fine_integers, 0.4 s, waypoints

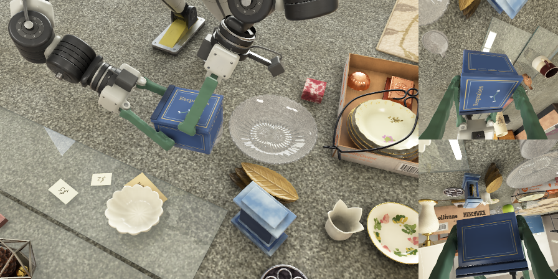R 544 203 236, -9 89 -46, -99 -11 -3, 105. L 538 247 288, 31 -30 -90, 95 18 27, 103. Camera 946 470 810, -54 -26 -80, -42 91 -1
54420,20272,23559,-16551,14538,9841,10536,53772,24716,28830,17719,20283,-325,10349

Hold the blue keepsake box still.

54433,20294,23581,-16544,14555,9826,8500,53748,24684,28844,17719,20272,-344,11564
